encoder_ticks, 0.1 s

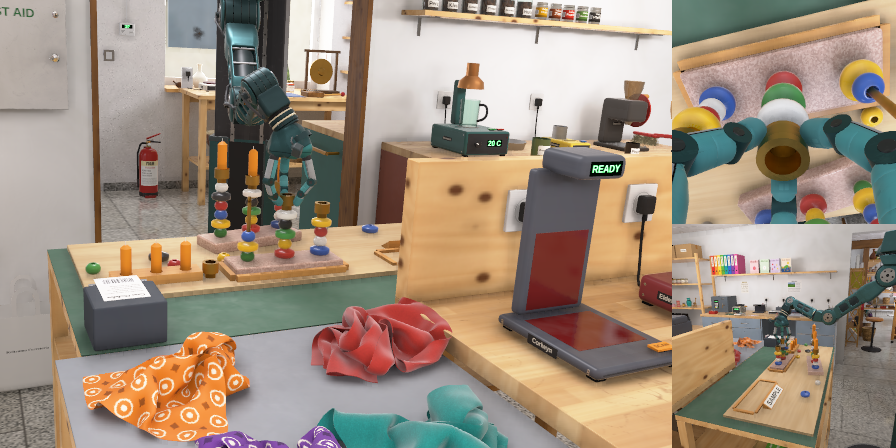R joints -18 46 67 34 -91 126, 593 228 173, -1 0 -100, -20 -98 0, 28, tips 0 -22 153, 18 11 152, -20 12 152. Torso joints 775. Base. Camera 2102 446 525, -96 -7 -26, -9 99 6
1848,2570,2806,2438,1017,3485,28,0,-22,153,18,11,152,-20,12,152,775,0,0,2048

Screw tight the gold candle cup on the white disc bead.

1817,2516,2917,2266,1111,3785,13,0,-12,149,8,5,147,-10,6,147,775,0,0,2048
